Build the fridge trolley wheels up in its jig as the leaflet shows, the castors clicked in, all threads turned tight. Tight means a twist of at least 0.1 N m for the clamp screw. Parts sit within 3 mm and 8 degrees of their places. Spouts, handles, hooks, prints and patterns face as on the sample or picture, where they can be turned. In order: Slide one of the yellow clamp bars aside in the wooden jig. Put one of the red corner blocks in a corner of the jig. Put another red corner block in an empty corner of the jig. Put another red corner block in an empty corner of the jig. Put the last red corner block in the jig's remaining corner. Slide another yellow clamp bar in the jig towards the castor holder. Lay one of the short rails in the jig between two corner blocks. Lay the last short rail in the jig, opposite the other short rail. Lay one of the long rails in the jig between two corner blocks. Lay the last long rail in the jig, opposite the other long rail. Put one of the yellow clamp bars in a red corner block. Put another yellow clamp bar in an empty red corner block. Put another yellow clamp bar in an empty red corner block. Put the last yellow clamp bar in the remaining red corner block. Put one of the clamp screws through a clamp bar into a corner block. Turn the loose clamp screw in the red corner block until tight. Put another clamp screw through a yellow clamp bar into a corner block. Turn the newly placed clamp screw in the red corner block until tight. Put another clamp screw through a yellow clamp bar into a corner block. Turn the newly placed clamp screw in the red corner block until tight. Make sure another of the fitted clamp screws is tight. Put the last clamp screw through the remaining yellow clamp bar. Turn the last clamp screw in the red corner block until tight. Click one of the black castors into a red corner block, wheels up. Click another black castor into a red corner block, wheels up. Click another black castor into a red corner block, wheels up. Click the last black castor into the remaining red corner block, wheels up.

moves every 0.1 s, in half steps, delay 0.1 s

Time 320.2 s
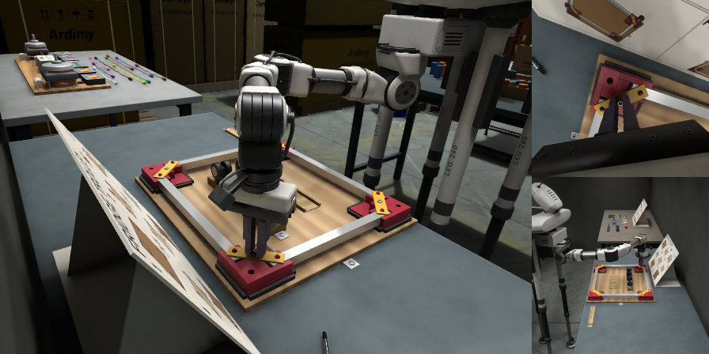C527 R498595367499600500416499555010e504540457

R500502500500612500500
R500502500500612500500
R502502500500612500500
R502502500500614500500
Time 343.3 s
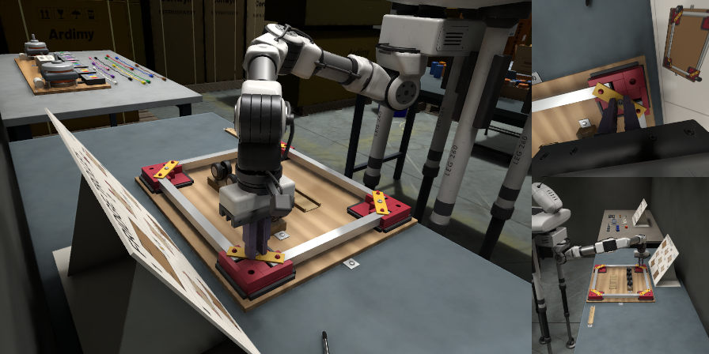C527 R498596367499600500414499449018e507526456

hold
hold
R500500500
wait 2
R500500500500454498500
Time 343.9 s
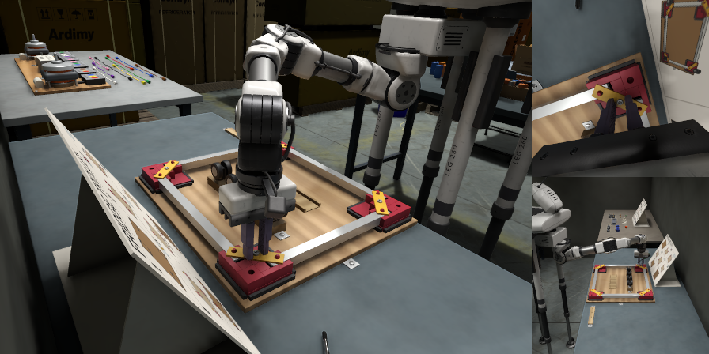C527 R498596367499600501412500452018e508526456

R500500500500408498500
R500500500500388500500
R500500500500388500500
R500500500500388500500
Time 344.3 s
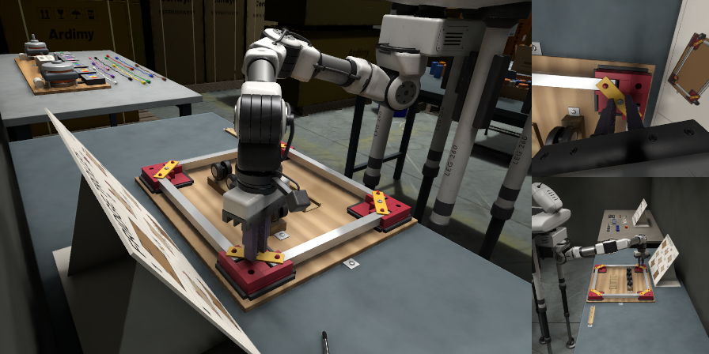C527 R498596367499600501458500409018e506529456

R498500500500386500500
R500500500500386498500
R500500500500386498500
R500500500500388500500
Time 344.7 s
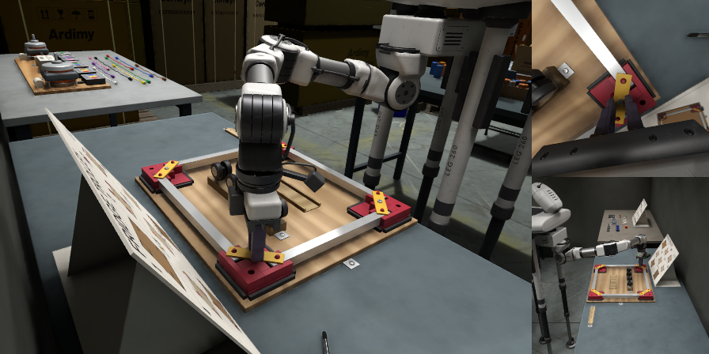C527 R498596367500600501539501408018e506533457

R500500500500388500500
R500498500500386500500
R500498500500386500500
R500500500500386500500
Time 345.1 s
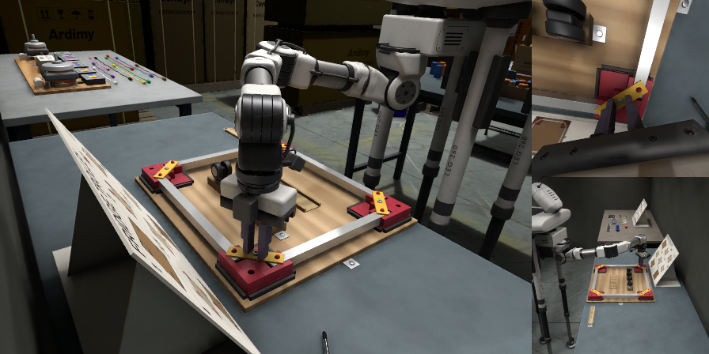C527 R498595367499600500594501467018e505535457

R500500500500386498500
R502500500500388498500
R500500500500388500500
R500500500500386500500
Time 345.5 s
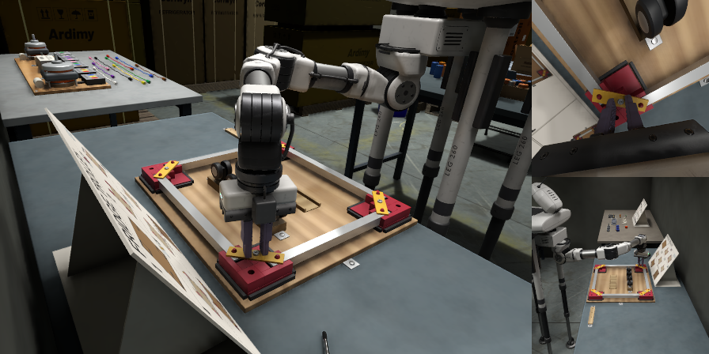C527 R498596367500600500588500547018e504537457

R500500500500386500500
R500500500500388500500
R500500500500388500500
R500500498500386500500
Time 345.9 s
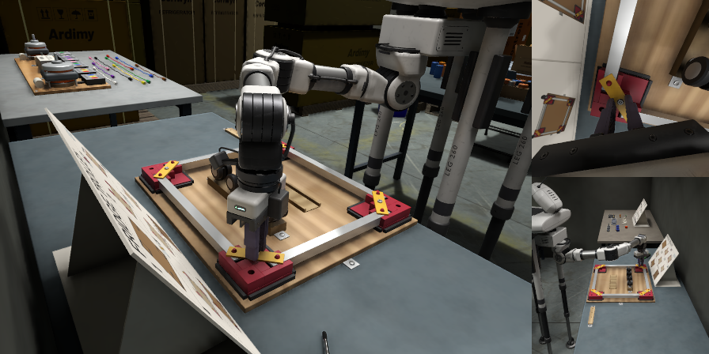C527 R498596367499600500525500597018e504539457

R500498498500386500500
R502498500502386500500
R500500500502386500500
R500502500500388500500
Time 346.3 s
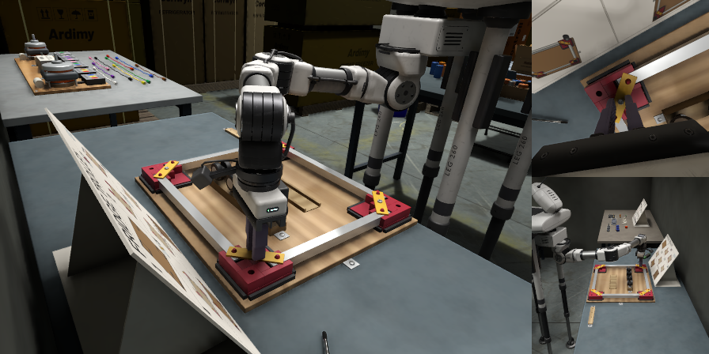C527 R498595367499600500445499583018e504540457

R500500500500392500482
R500498500500420500500
R500500500500452500500
R500500500500478500500
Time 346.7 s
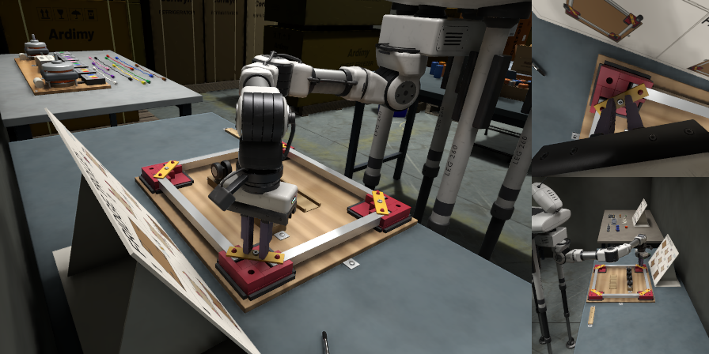C527 R498595367499600500405499531018e504541457

R500500500500492500500
hold
hold
hold
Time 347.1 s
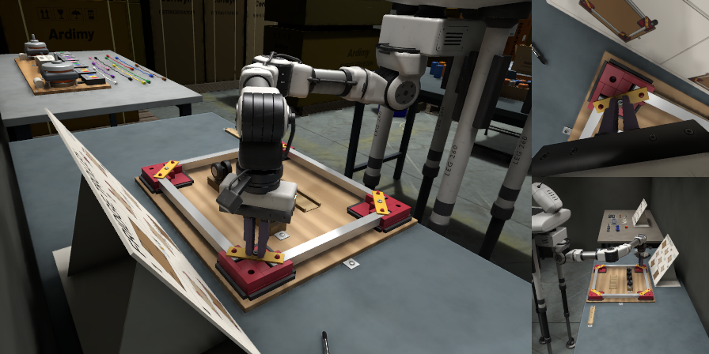C527 R498595367499600500403499525009e504541457

hold
R500500500500546500500
R500500500500592500500
R500500500500612500500
R500500500500612500500
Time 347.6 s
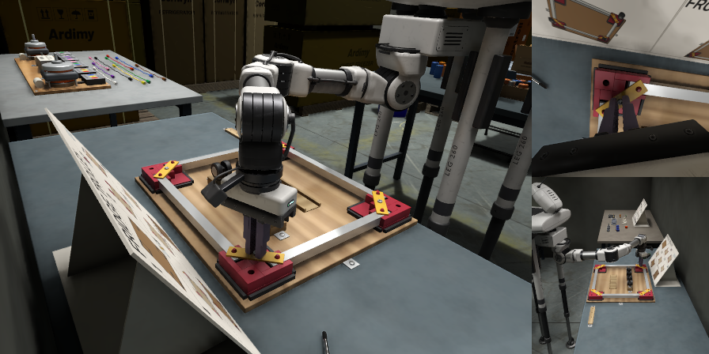C527 R498595367499600500429499571009e504540457

R500500500500614500500
R500500500500614500500
R500500500500612500500
R500500500500612500500
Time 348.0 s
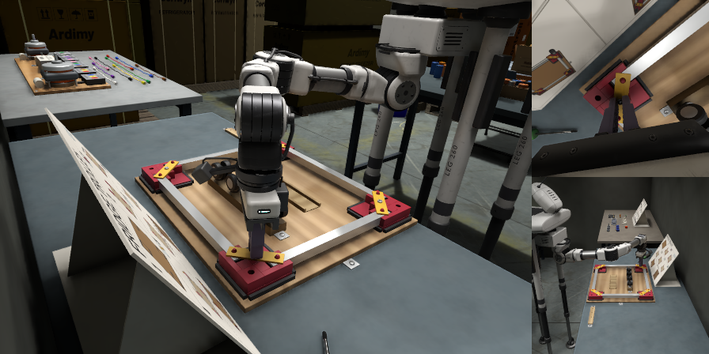C527 R498595367500600501504500600009e504539457

R500500500500614502500
R500500500500614502500
R500500498500612500500
R500500498498612500500
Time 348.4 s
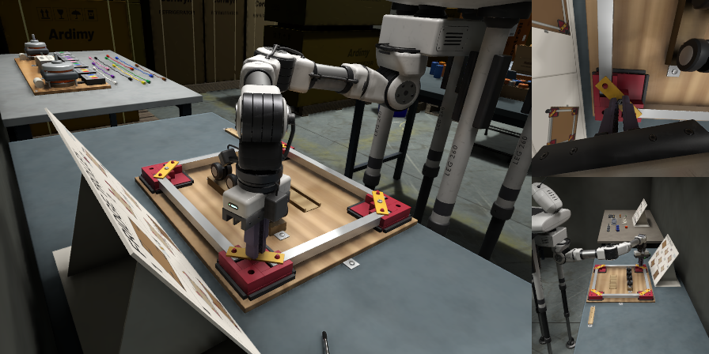C527 R498595367500600501577500564009e505537457

R500500498498614502500
R500500498500614502500
R500500498500614500500e502496498
R500500498498612500500
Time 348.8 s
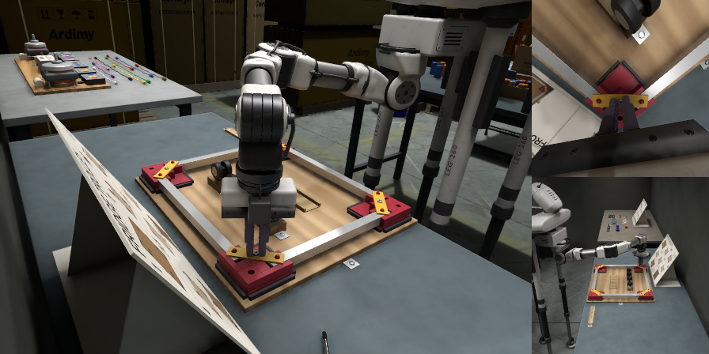C527 R498595367500600501599500486009e505535457

R500500498498612502500
R500500498500614502500
R500500498500614500500
R498500500498614500500
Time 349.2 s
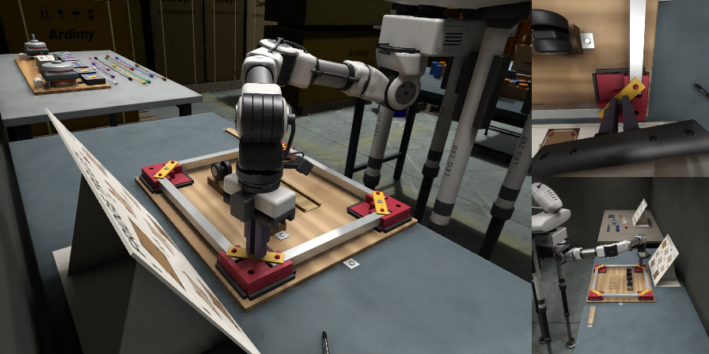C527 R498595367500600501557501418009e506533457

R498500500498614502500
R500500500500614502500
R500500500502614500500
R500500500500608500500
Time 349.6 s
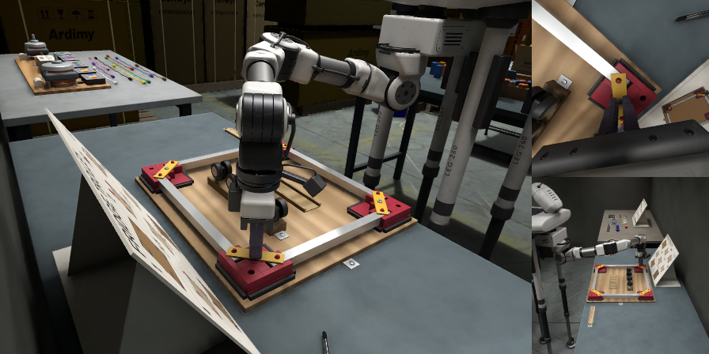C527 R498595367499600500478500403009e506529457

R500500500500580500500
R500500500500550500500
R500500500500524500500
hold
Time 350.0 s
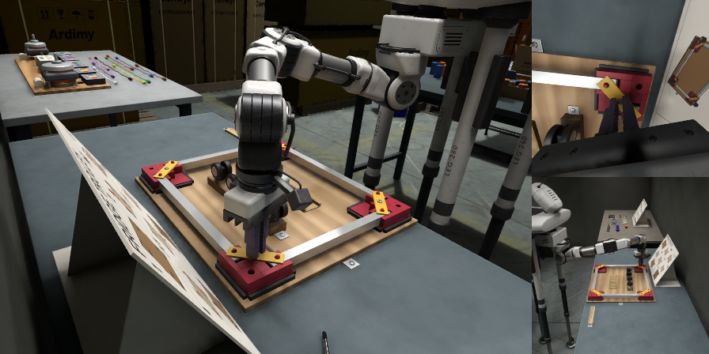C527 R498595367499600500440500420009e507528457

R500500500500502500500
hold
R500500500500504500500
R500500500500520500500
R500500500500534500500
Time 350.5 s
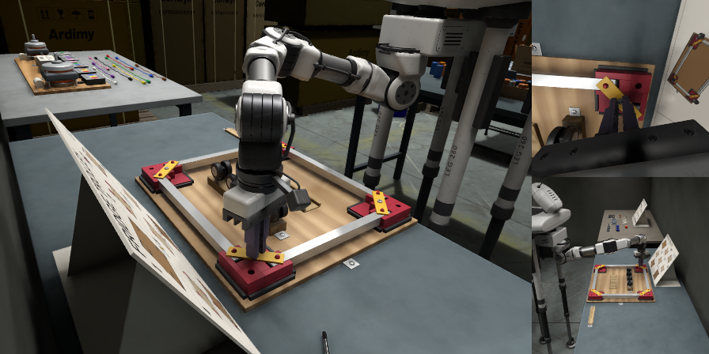C527 R498595367499600500438500422009e507527457

R500500500500526500500
hold
R500500500500502500500
hold
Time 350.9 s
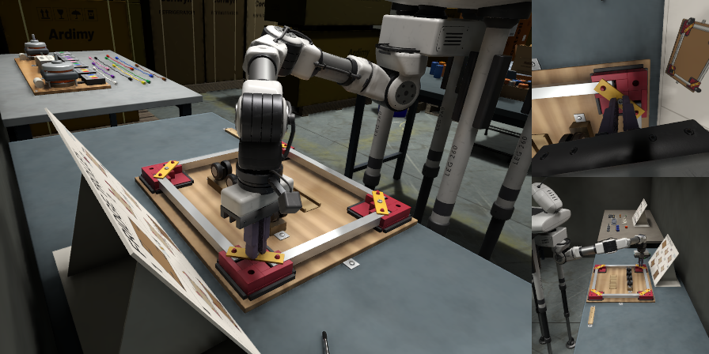C527 R498595367499600500427499432009e507527457

R500500500500504500500
R500500500500520500500
R500500500500534500500
R500500500500526500500
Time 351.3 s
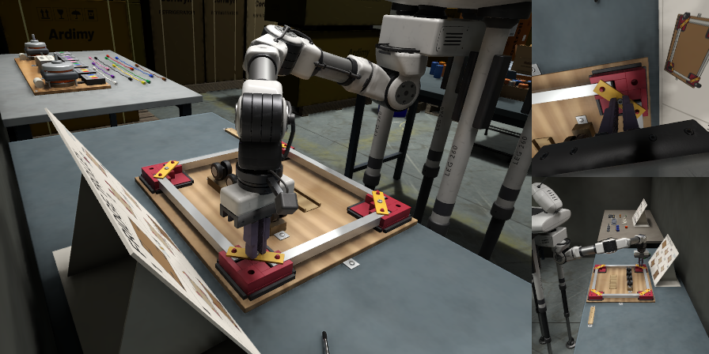C527 R498595367499600500419499442009e507526456

hold
hold
R500500500500520500500e498504500
R500500500500536500500
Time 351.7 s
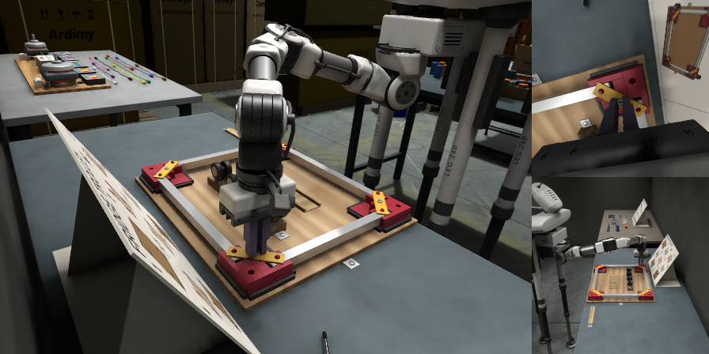C527 R498595367499600500413499450009e507526456

R500500500500528500500
hold
hold
R500500500500520500500
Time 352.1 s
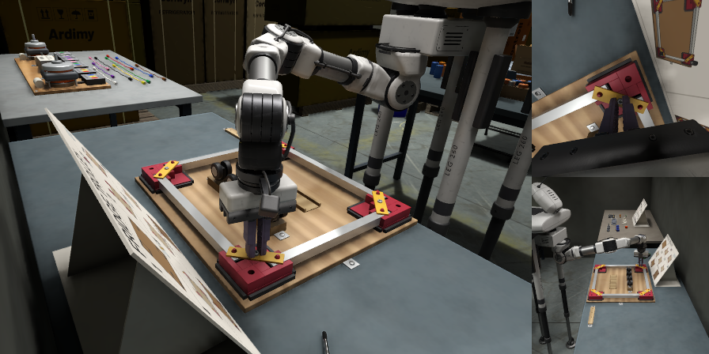C527 R498595367499600500408499461009e507526456

R500500500500536500500
R500498500500528500500
hold
hold
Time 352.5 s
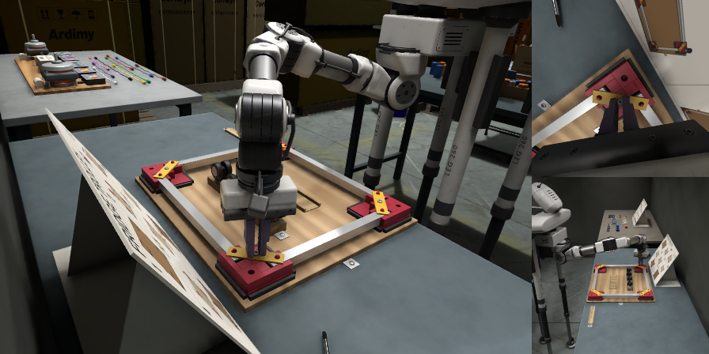C527 R498595367499600500403499478009e508525456

hold
hold
hold
hold
hold
R498498500500500500514
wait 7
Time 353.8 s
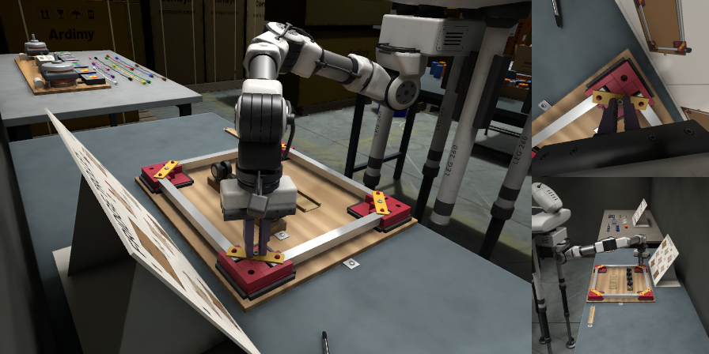C527 R498595367499600500403499478023e508525456

R502492502500500500531
R500478502
R500464518500496500500
R498454549500488500500
